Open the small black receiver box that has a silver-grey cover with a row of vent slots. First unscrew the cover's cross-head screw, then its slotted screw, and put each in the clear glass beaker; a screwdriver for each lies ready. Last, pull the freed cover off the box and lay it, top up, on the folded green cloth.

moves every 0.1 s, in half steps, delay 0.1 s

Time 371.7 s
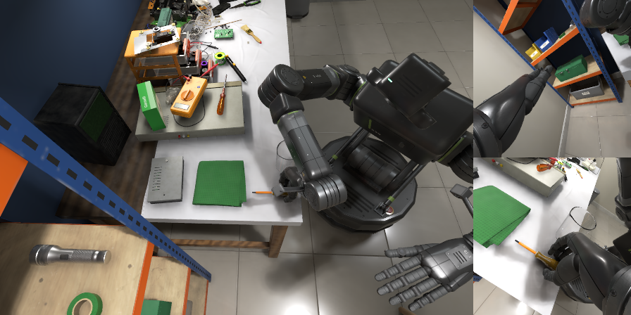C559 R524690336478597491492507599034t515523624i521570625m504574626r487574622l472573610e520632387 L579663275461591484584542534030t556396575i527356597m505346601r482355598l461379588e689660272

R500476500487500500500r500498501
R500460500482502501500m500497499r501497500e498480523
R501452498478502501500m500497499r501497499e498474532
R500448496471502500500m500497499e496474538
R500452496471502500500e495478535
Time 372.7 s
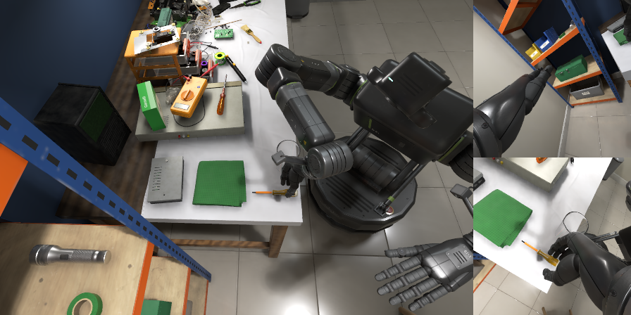C559 R524676333477591466495534594032t515523624i521570625m504571625r488571621l472573610e519624399 L579663275461591484584542534030t556396575i527356597m505346601r482355598l461379588e689660272

hold
R488492501492512503500i500501500
R476488500484528506500m500501500r500501500l500501499
R460484497474544508500i500501500
R454482495469554510500l500501500e495496522
R447480496465562508500e496492523
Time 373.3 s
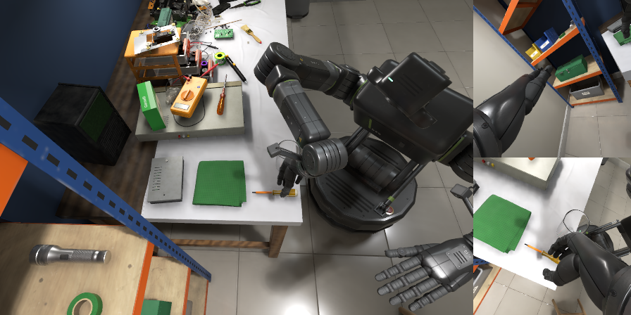C559 R519674332468587462508543590033t515523624i521571625m504571625r488572621l472573609e518624401 L579663275461591484584542534030t556396575i527356597m505346601r482355598l461379588e689660272

R447480500466564507500e496494523
R447482505467564505500e492500523
R447484506469564506500e490502522
R446486508470566504500e490502522
R446488513471566502500e490504522
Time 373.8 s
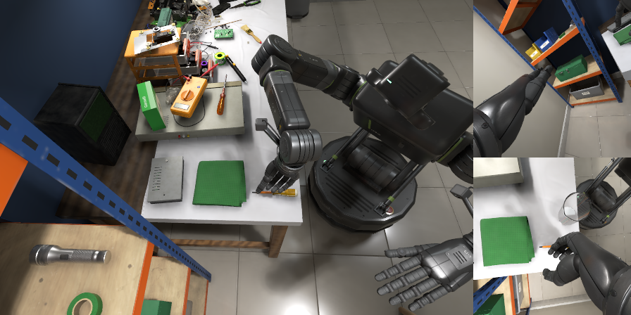C559 R505670332442573464546566560033t515523624i521571625m504571625r488572621l472574609e517623407 L579663275461591484584542534030t556396575i527356597m505346601r482355598l461379588e689660272

R447494515471566500500e482518520
R447496515471566500500e477526521
R448498518471566500500e481520522
R449500521472566498500e486514522
R450500523473566497500e483520523
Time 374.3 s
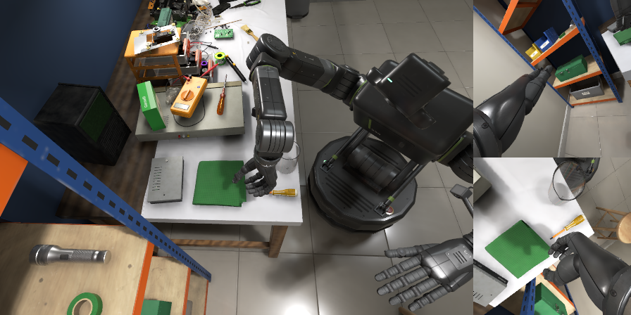C559 R491668336427566485566575509033t515523624i521571625m504571625r488572621l472574609e513626413 L579663275461591484584542534030t556396575i527356597m505346601r482355598l461379588e689660272

R450502523473566497500e480526520
R450506523471566496500
R450506523471566496500
R452504524472566494500
R452504524473566492500
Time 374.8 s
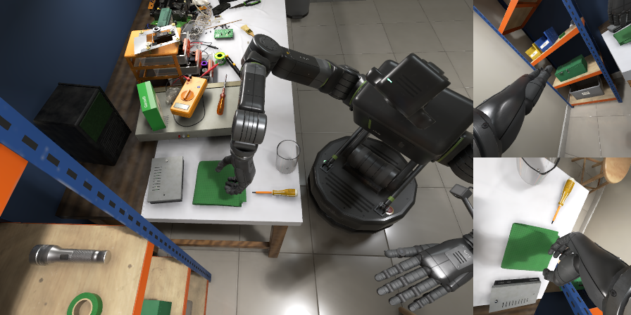C559 R479670342428569512558568455033t515523624i521571625m504571625r488572621l472574609e509631419 L579663275461591484584542534030t556396575i527356597m505346601r482355598l461379588e689660272

R452504524471566491500e493510521
R452504524470566493500e494508524
R451502526470566493500e494508524
R451502526468564492500e494508524
R451502526469564490500e494514524
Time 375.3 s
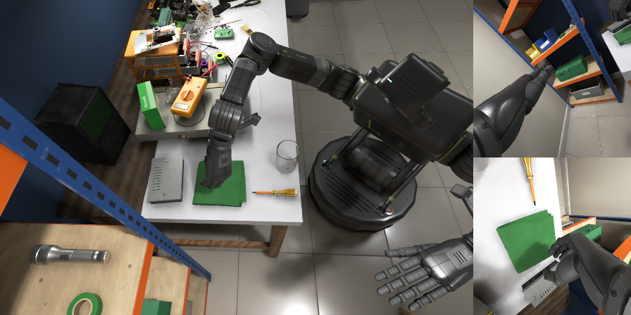C559 R467671348445578530524549416033t515523624i521571625m504571625r488572621l472574609e507633425 L579663275461591484584542534030t556396575i527356597m505346601r482355598l461379588e689660272

R451502526467564491500e492514523
R449500525467564491500e494514524
R450500528467562491500e495514526
R449500530466562489500e494516524
R447502531466562489500e496516524
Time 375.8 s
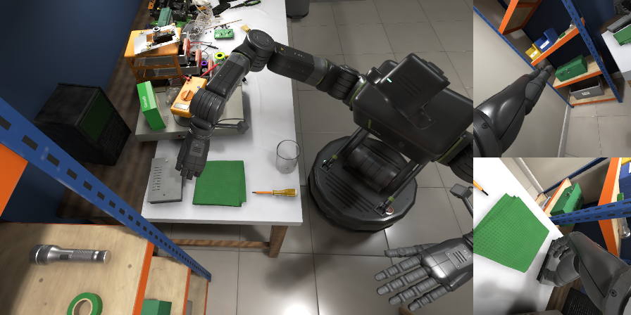C559 R455673354469590530477524406033t515523624i521571625m504571625r488572621l472574609e506636432 L579663275461591484584542534030t556396575i527356597m505346601r482355598l461379588e689660272

R443502533465562491500e496514524
R445502534465562491500e496516524
R446500537463562490500e496516524
R446502537464558488500e498516523
R455502530469548490500
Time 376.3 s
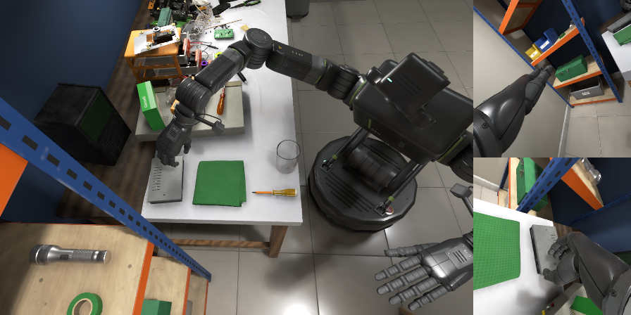C559 R443674362490599512432502427033t515523624i521571625m504571625r488572621l472574609e505639439 L579663275461591484584542534030t556396575i527356597m505346601r482355598l461379588e689660272

R470500523478534495500
R486500511488518497500
R496498505
hold
hold
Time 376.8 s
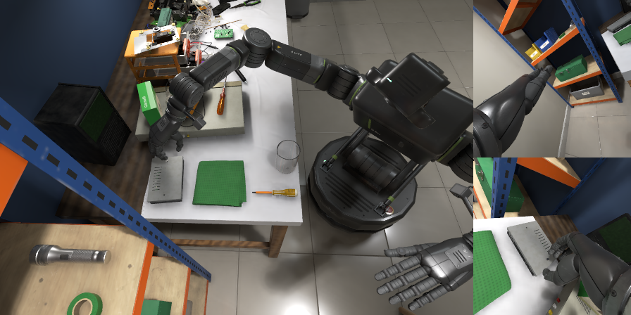C559 R436675366497600497416495447033t515523624i521571625m504571625r488572621l472574609e505641443 L579663275461591484584542534030t556396575i527356597m505346601r482355598l461379588e689660272

hold
hold
R504496502
hold
hold
R502496501
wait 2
Rt500499501i500502501m500499500
Rt500491502i499511502m500492496r500495498l500499500
Rt500480502i497522501m501476477r501481487l503485496
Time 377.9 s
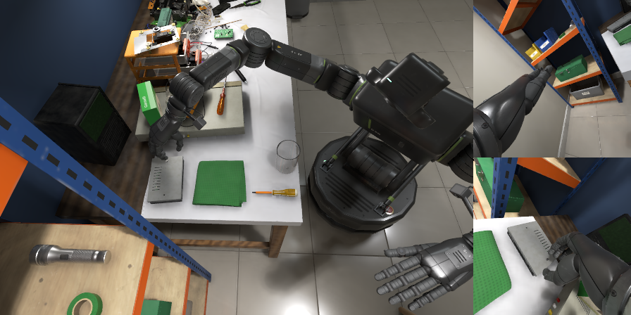C559 R436674366496600497416495446034t515522624i521572626m504571625r488572621l472574609e505641443 L579663275461591484584542534030t556396575i527356597m505346601r482355598l461379588e689660272

Rt500472499i495528498m501475462r502470467l506469480
Rt500475497i495523496m502485462r502475454l506469462
Rt500484497m501495477r501490462l503483458
Rr501499480l501495475
Rm500499494l500500491
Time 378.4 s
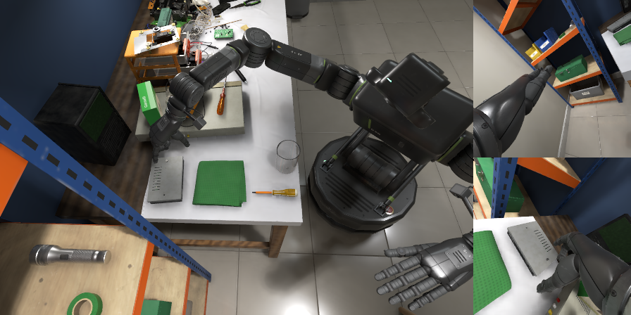C559 R436674366496600497416495446069t515490624i516605624m506544581r490539574l479538572e505641443 L579663275461591484584542534030t556396575i527356597m505346601r482355598l461379588e689660272

Rm500500495r500500498l501500498
Rr500500498l501500498
R502498501t500505501i500488502r500500499l500501497 L492496507500502500500
R500500500t500510502i500483500 L475496522500506500500
R496502500t500512501i500484495 L450494541500510500500
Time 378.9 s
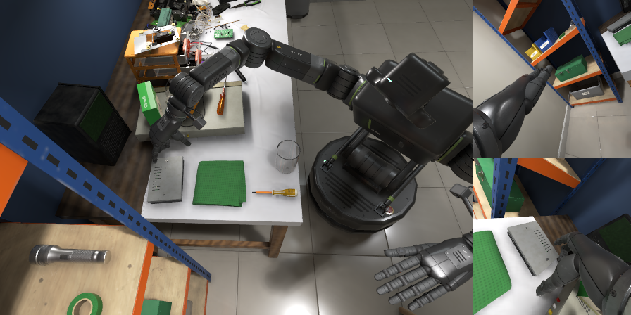C559 R436674366496600497416495446069t515489623i515603624m506543574r490540566l479538561e505641443 L579663276461591484584542534030t556396575i527356597m505346601r482355598l461379588e688660271

R493502501t500511499i500487487 L428494557501514498500
R493502501t500510494i501488485 L414494568501516498500
R493502501t500511487i501489489 L409494575501518498500e392468482
R493504501t501511484i501490495 L409492575500518500500e395468490
R493502501t501510488i501491499 L410490573498518499500e392470497
